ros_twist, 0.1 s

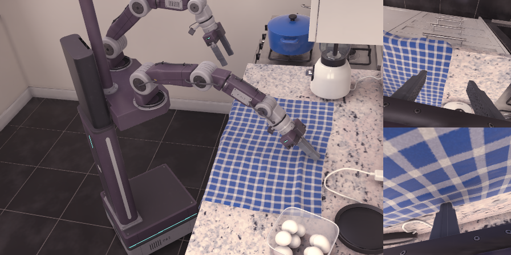R 437 -797 18, 39 -63 -67, 85 53 0, 0. L 417 -250 192, 28 -34 -90, 77 64 0, 80. Camera -449 -1647 1139, 33 71 -62, 87 -49 -10

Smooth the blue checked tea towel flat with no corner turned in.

right_twist: {linear: {x: 0.021, y: -0.020, z: -0.006}, angular: {x: -0.06, y: -0.07, z: 0.00}}
right_gripper: {position: 0.000}
left_twist: {linear: {x: 0.000, y: 0.000, z: 0.000}, angular: {x: 0.00, y: 0.00, z: 0.00}}
left_gripper: {position: 0.080}
